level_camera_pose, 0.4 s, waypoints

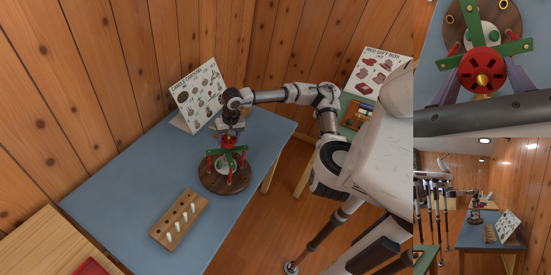R 97 752 708, 0 100 0, -99 0 -16, 66. Base. Camera 990, 0 72 70, 100 0 0
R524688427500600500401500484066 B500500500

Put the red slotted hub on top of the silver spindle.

R524691427500600500401500484052
